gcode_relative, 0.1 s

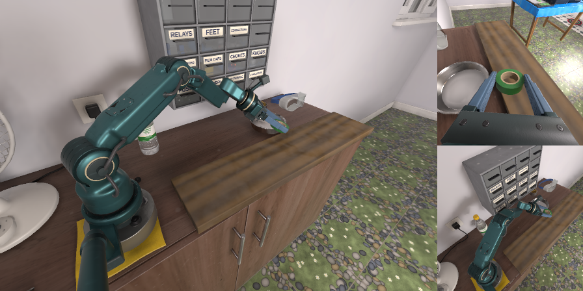R 539 10 95, 70 -41 -58, -49 -87 1, 60. Camera 49 -328 421, 45 66 -60, 83 -56 0

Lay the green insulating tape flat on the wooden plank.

G91 G1 X-0.6 Y-7.7 Z-2.2 A-1.8 B-2.1 C-2.9 S50.3
